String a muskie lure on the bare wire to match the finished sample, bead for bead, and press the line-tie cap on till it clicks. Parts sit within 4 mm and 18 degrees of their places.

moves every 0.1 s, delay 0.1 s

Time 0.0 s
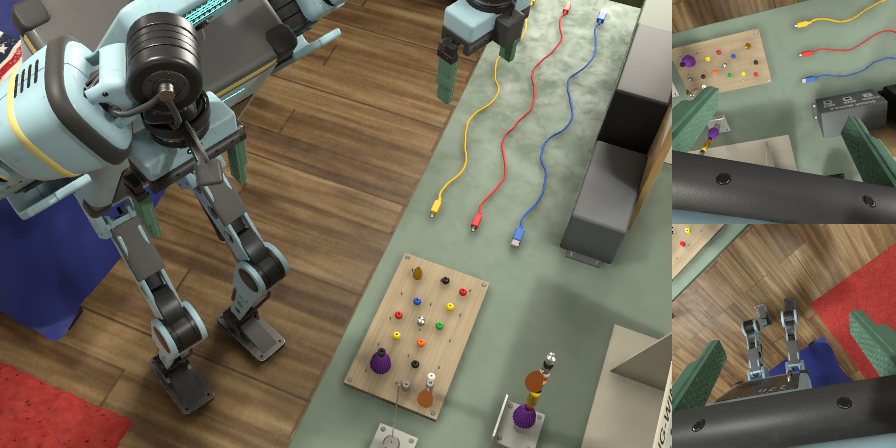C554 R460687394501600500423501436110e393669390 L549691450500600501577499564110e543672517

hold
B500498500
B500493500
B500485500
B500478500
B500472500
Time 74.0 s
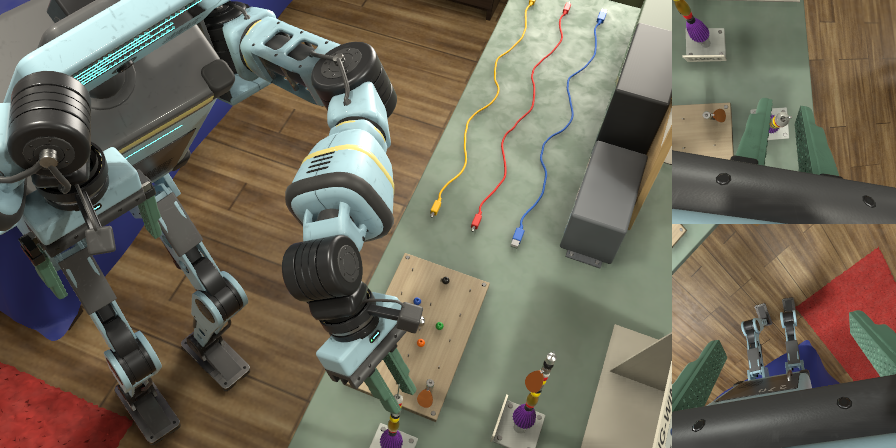C554 R437687375501600500423501436110e370669371 L521738356544582463436500423022e508697452

L486497521500505500500
L488502525500507500500e519490526
L496506520500511500500e520495526
L503510513501515500500
L509515509501518500500
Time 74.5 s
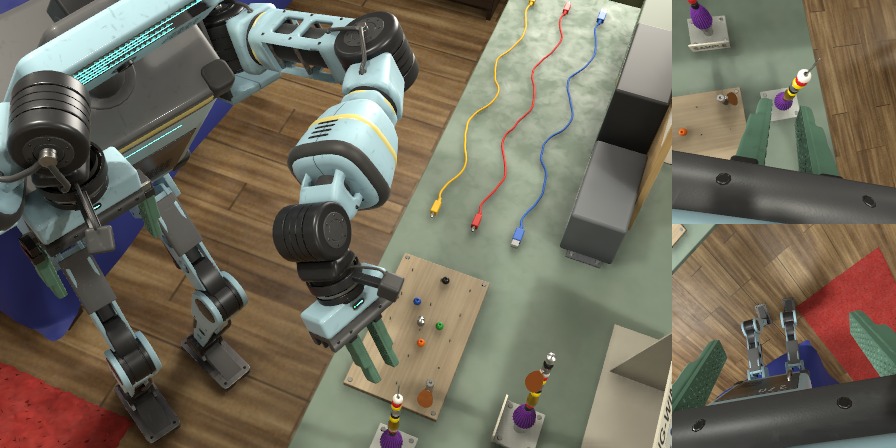C554 R437687375501600500423501436110e370669371 L516738366540581458427500431022e516693462

L513520509500519501500
L517524510500519501500
L519526511500519500500
L520527511500519500500
L519526510500519500500
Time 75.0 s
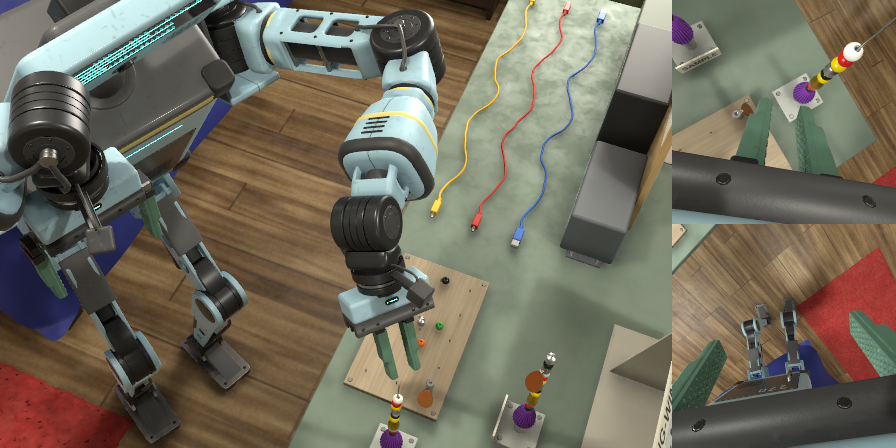C554 R437687375501600500423501436110e370669371 L524750372521582447407500463022e528702474

L516522508500519500500
L513519507499518500500
L512519506499515500500
L512521505500511500500
L510520502500507500500
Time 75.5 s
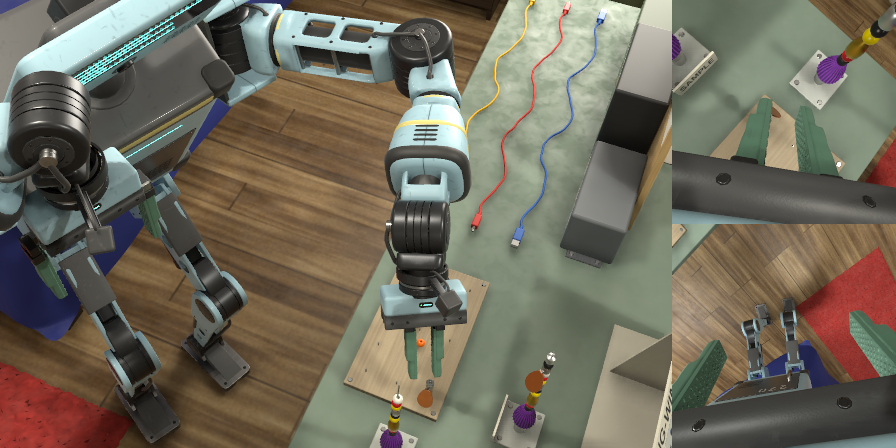C554 R437687375501600500423501436110e370669371 L532762375503582443400500494022e535713483

L507518500500505500500e501508499
L504511500
hold
hold
hold
L500504499
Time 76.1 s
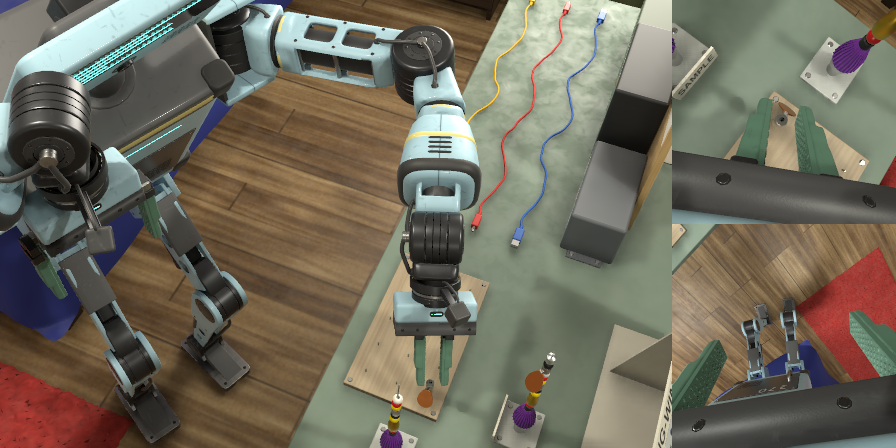C554 R437687375501600500423501436110e370669371 L535768376500582443400500500022e536717484

L500508499
L500509500
L500506500
L500503500
L500501500
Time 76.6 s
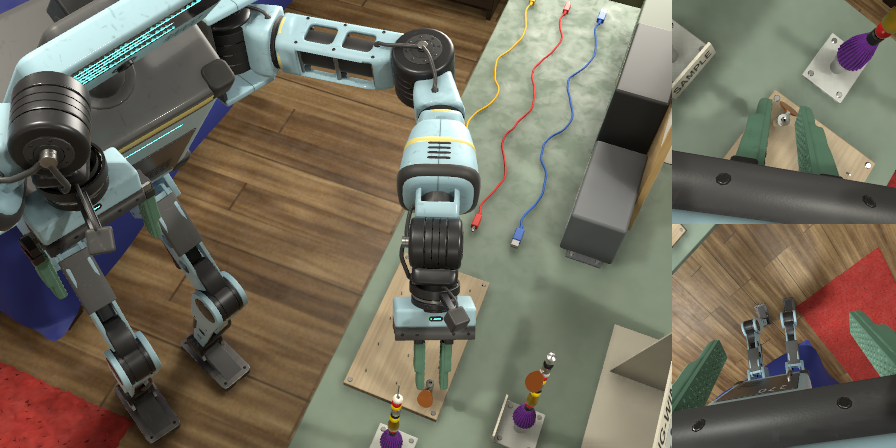C554 R437687375500600500423501436110e370669371 L535771375500582443400500500022e536719483

L500500500500500500486
hold
hold
L501500500500500500496
L501499500
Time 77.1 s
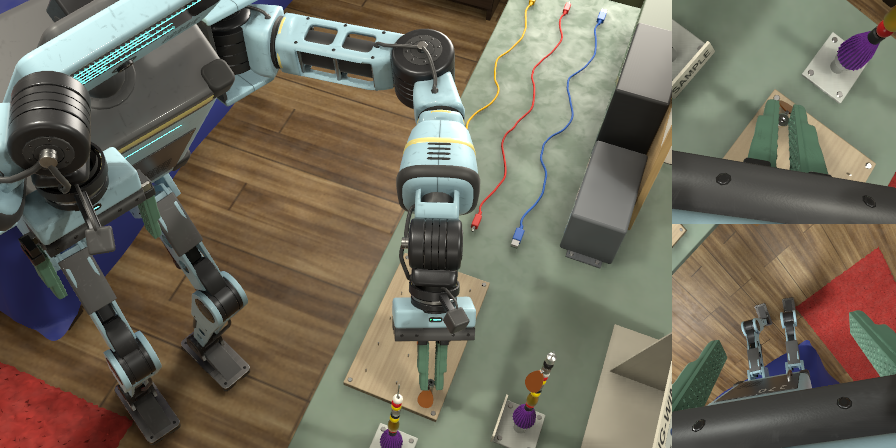C554 R437687375501600500423501436110e370669371 L535772375500582443400500500011e536719483

L501495500
L500488500500500500504
L496477498
L491468495500499500500
L486460491500496500500
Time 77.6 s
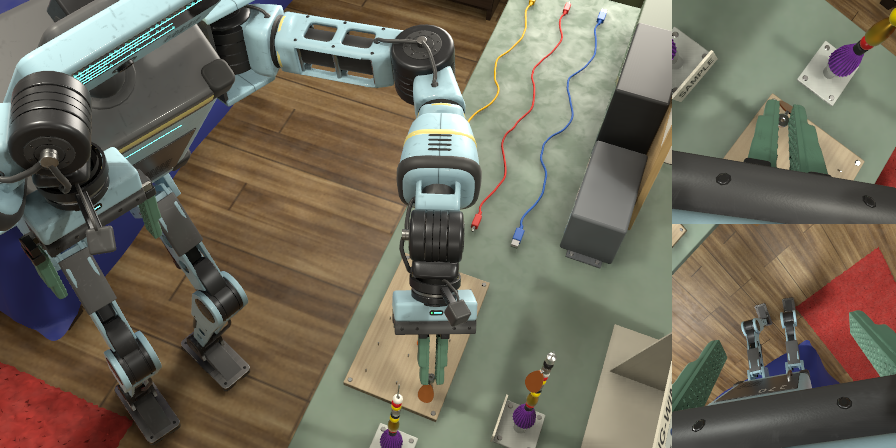C554 R437687375500600500423501436110e370669371 L534766375500582443400500500011e536717483

L483456490500494500500
L481456489501494500500
L480456489500494500500e487473486
L481456488500494500500e484471485
L482457488500495500500
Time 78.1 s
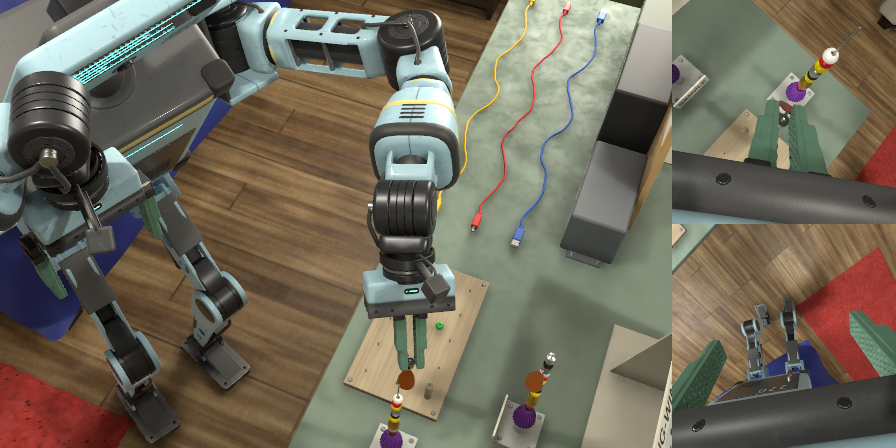C554 R437687375500600500423501436110e370669371 L524741369506582443401500489011e531704478

L484462487500495500500
L487466485500496500500
L490471484500497499500
L491474484
L493480485500499500500
